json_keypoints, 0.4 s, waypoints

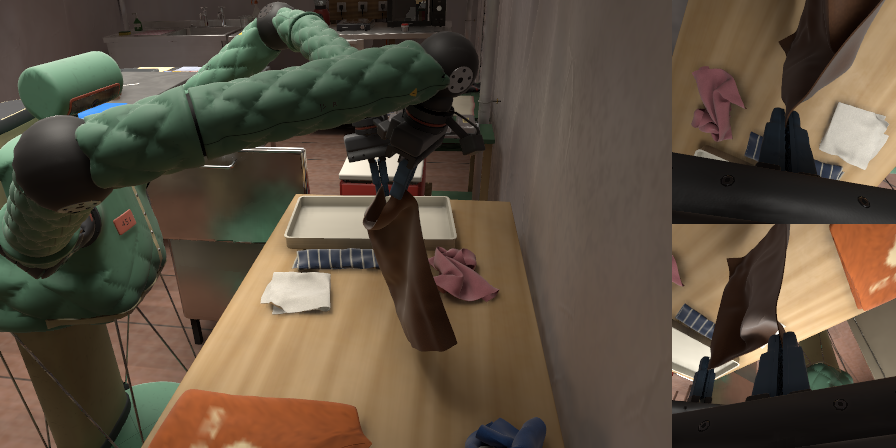R 811 -367 397, -28 17 -94, -44 -90 -3, 2. L 779 -157 302, 16 -13 -98, -98 -16 -14, 2. Base. Camera 799 -1165 746, -10 88 -46, 99 9 -4
{"right": {"points": [844.7, -387.9, 510.2, 815.4, -357.4, 397.3, 805.7, -377.0, 396.7]}, "left": {"points": [759.8, -141.3, 419.3, 768.8, -159.2, 300.5, 790.2, -155.6, 303.6]}, "base": [0.0, 0.0, 0.000]}

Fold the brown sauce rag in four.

{"right": {"points": [848.5, -413.0, 492.9, 819.6, -371.6, 383.6, 806.2, -386.4, 383.4]}, "left": {"points": [771.9, -141.0, 428.9, 774.3, -153.7, 309.0, 798.2, -151.0, 311.6]}}
